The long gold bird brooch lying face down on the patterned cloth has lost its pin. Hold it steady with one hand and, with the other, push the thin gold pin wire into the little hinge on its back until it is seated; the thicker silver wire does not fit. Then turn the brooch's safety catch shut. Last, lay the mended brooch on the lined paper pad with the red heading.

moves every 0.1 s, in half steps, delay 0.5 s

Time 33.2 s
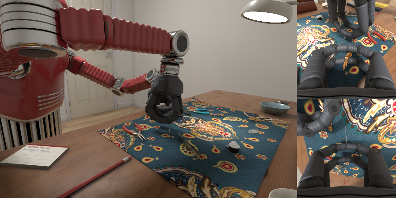C514 R511548372492599492587503451000t518495632i518506633m482505632r482495631e447487333 L514550391508544411400500491000t518506631i518495632m482489631r482511631e457544502

hold
hold
hold
hold
hold
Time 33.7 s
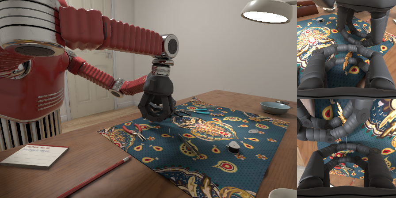C514 R506550378491599492587504452000t518495632i518506633m482505632r482495631e447486332 L514549391508541409400500491000t518506631i518495632m482489631r482511631e455547503

hold
hold
hold
hold
hold
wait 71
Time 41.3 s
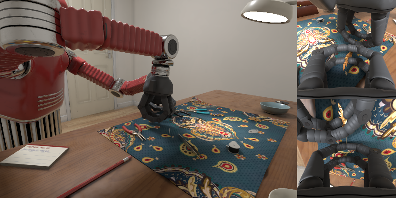C514 R506550378491599492587504452000t518495632i518506633m482505632r482495631e447486332 L514549391508541409400500491000t518506631i518495632m482489631r482511631e455547503

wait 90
R500498503499500499500
R501500507
R503500508496498499500
R501500507
R500500506
Lm500511494
hold
hold
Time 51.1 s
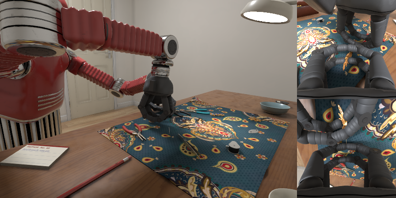C514 R506551379492599491588503452000t518495632i518506633m482505632r482495631e447486333 L514550391508541409400500491000t518506631i518495632m482489631r482511631e455547503

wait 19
R500496503
R501496504
hold
R500498503
R500498503
hold
hold
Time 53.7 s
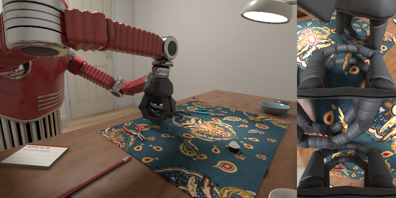C514 R507551380492599490588502452000t518495632i518506633m482505632r482495631e448486334 L514549391508541409400500491000t518506631i518495632m482489631r482511631e455547503

hold
hold
hold
hold
hold
